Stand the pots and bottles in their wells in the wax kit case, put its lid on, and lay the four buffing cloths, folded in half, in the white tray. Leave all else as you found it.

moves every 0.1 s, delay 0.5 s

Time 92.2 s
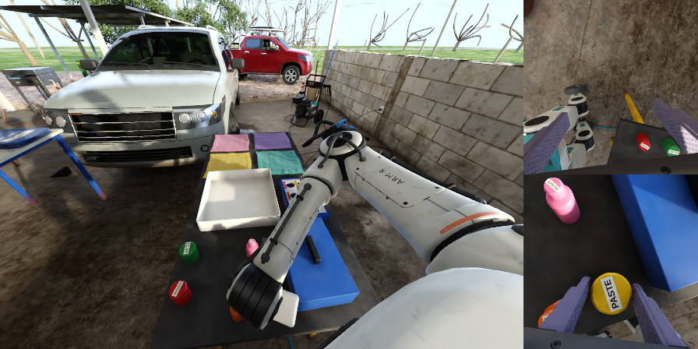C537 R501630293509596526594500467056e540542331 L397556246500600500452500588128e371523184 E471537

R500500500500500500493
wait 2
R500493500
R500485500
R500477500
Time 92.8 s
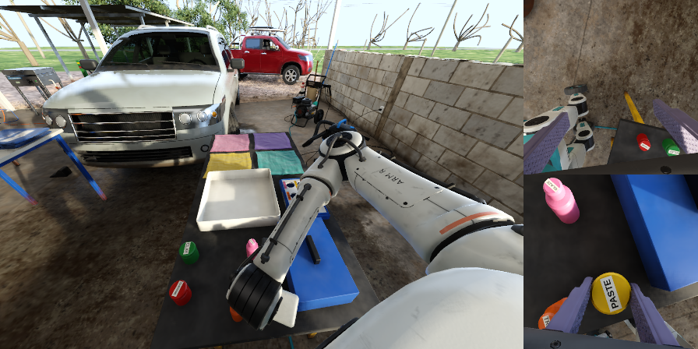C537 R501630293509596526594500467055e541542331 L397556246500600500452500588128e371523184 E471537

R500470500
R500464501
R501461504
R505468514500498500500e520475500
R509478524500496500500
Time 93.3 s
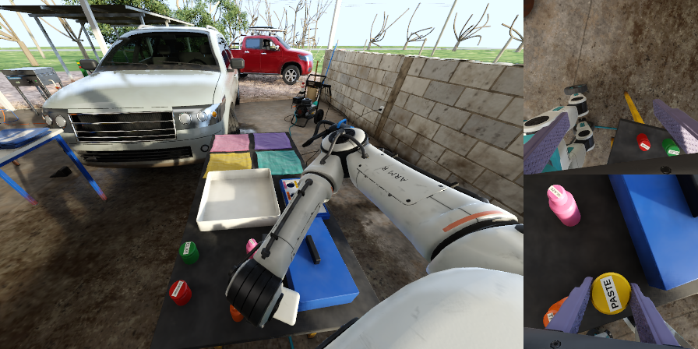C537 R501624292509596526594500467055e541539331 L397556246500600500452500588128e371523184 E471537

R512486533500494500500
R515491539500494499500
R516493541500494499500
R515494542501493500500
